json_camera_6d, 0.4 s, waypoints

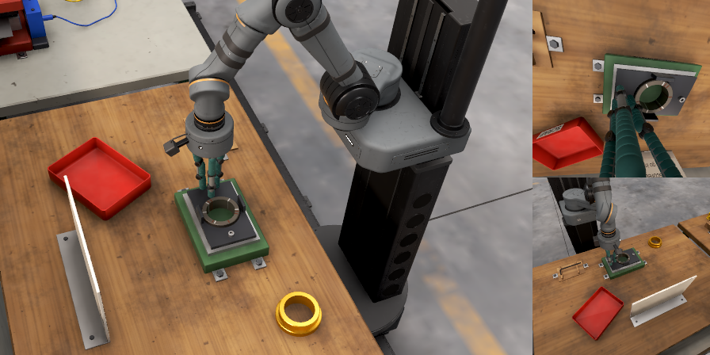R -128 20 1533, -5 68 73, 95 27 -18, 20. Base. Camera 1209, 6 -68 -73
{"arm": {"position": [-0.128, 0.020, 1.533], "rotation": [0.316, -0.680, 0.662, 0.947, 0.266, -0.179], "gripper": 0.020}, "base": [0.000, 0.000, 0.000]}

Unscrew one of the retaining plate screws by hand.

{"arm": {"position": [-0.128, 0.020, 1.533], "rotation": [0.312, -0.680, 0.664, 0.948, 0.265, -0.176], "gripper": 0.007}, "base": [0.000, 0.000, 0.000]}
